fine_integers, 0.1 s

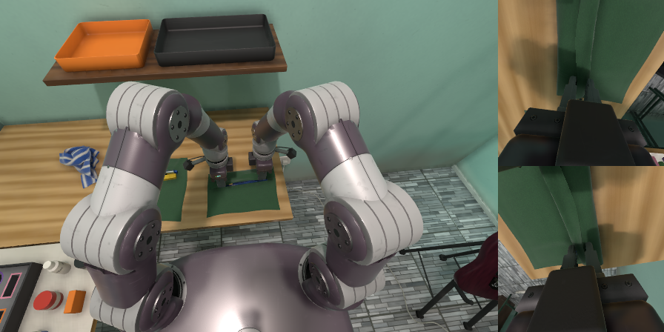R 420 -92 795, 1 0 -100, 100 0 1, 20. L 405 52 795, -1 1 -100, -100 0 1, 20. Base. Head -6 56. Camera 13 -7 1461, 55 -5 -83, -10 -100 0
41984,-9231,79534,22242,22147,131,1972,40495,5200,79459,-22219,22186,153,2023,0,0,0,-989,9797

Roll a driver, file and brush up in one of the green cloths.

41223,-9265,79262,22263,22173,90,1967,39743,5198,79395,-22221,22188,156,2023,-1,-2,0,-969,9790
